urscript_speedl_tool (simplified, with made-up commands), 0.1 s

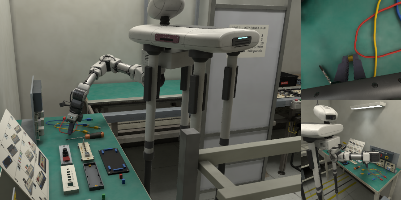R -425 656 1557, -27 96 1, 7 0 100, 12. Base. Camera 677, 1 28 96, 100 -3 0

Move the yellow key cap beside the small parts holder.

speedl(in_tool([0.000, 0.000, 0.000, 0.00, 0.00, 0.00]), a=5)
rq_move(234)
set_base([0.000, 0.000, 0.00])
